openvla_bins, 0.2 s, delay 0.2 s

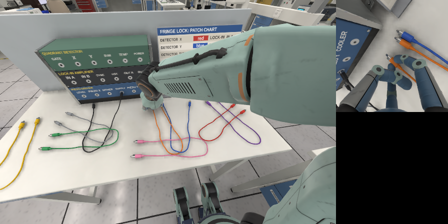R -82 -38 550, -17 20 97, 29 95 -14, 19, tips 0 28 102, 11 6 146, -11 5 145. Base. Head -9 49. Camera 1276, 0 -66 -75

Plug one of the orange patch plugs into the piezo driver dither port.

99 115 105 127 132 132 7 128 128 127 127 127 127 128 128 128 128 128 128 128 128
